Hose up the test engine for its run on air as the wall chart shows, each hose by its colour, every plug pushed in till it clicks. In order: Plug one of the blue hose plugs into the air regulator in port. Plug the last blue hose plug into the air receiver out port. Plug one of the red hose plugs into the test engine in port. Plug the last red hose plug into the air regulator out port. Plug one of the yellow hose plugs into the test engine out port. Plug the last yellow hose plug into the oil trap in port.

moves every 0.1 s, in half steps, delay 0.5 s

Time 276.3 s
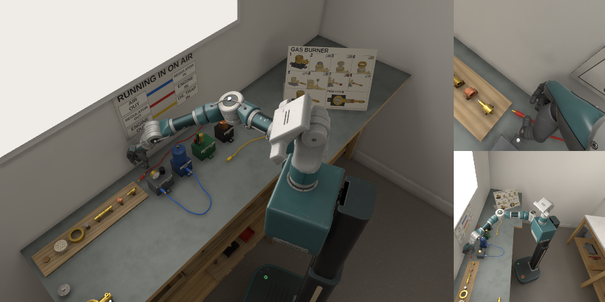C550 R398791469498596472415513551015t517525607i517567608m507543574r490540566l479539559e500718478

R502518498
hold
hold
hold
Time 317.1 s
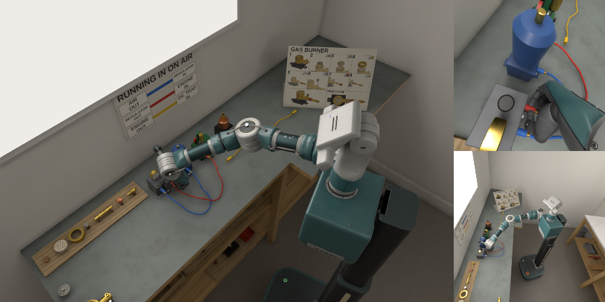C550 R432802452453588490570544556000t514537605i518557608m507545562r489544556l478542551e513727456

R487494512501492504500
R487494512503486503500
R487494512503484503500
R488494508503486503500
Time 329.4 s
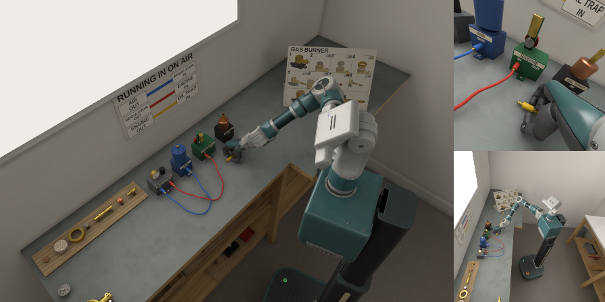C550 R494810492483597482427500568006t518531606i518562608m506543574r490540566l479540559e588715498

Rt501512494i502489493m500500497r500501498l500500498
Rt502520488i504482487r500500497
Rt503521487i505481486m500500497r500500497l501500497
Rt503522487i505480486m500500497r500500497
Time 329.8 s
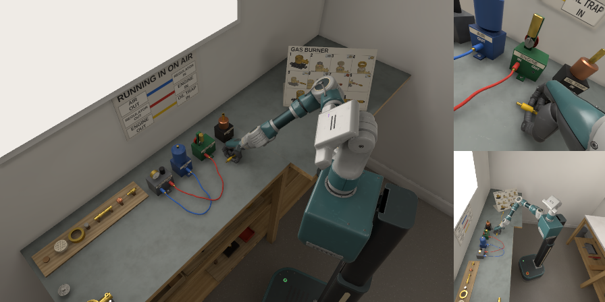C550 R494810492483597482427500568002t518533606i518557608m506543574r490540566l479540559e588715498

Rm500500497r500500497l501501498
R501502496t502519489i504482488m500500497r500500497l500500498
Rt503521487i505480486m500500497r500500497l500500498
Rm500500497l500500498
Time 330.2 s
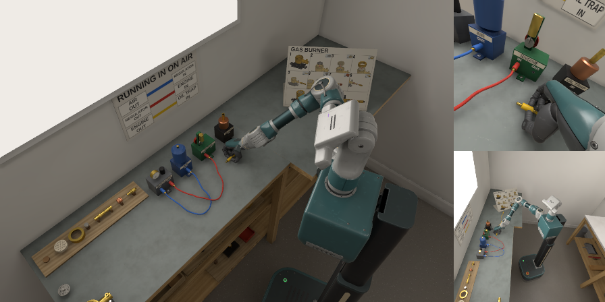C550 R494810492483597482427500568000t518535605i519556607m507544572r490540564l478540557e588715498

Rm500500497r500501497l500501498
Rm500500497l500501498
hold
hold
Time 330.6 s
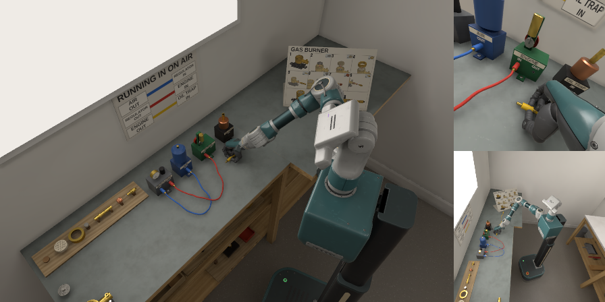C550 R494810492483597482427500568000t518535605i519556607m507544568r490540560l479540554e588715498

R501480498t502519489i504481488m500501499r500501499l500501499
R501462496t502517490i504483489
R500456494498508501500t502515492i503484491m500501499r500501499
R502464493494520500500t502511494i503488493m500501499r500501499
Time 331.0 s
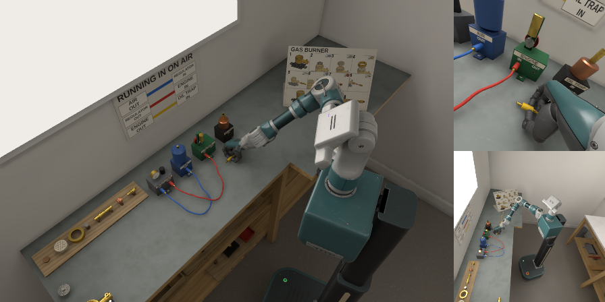C550 R494810492483597482427500568000t518536605i519556607m507544564r490541557l478541552e588715498

R502478491490528501500t501506497i501492496m500501498l500500499
R500492492490534501500m500500499r499501499
R501500489489536499500
R501500489487536499500t501506497i502492495m500500501l501500500
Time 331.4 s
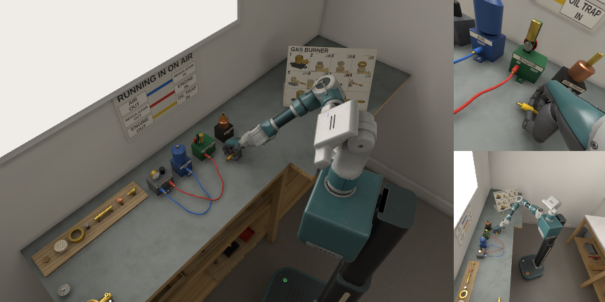C550 R494805492483597482427500569000t517535605i519556607m507545563r490542556l478542551e590713498

R501498487487536499500
R501498489489536499500
R503498489489536499500
R503500489488536501500i501493496r500501501l500500501e484500500
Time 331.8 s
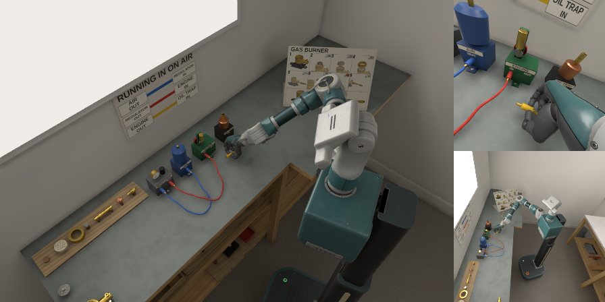C550 R494801491478595479444505583001t518535606i518556608m507545561r490543555l478542550e589714498

R501500489488536501500
R501498487489534499500
R501498487489534499500t501506498
R503498489487536499500
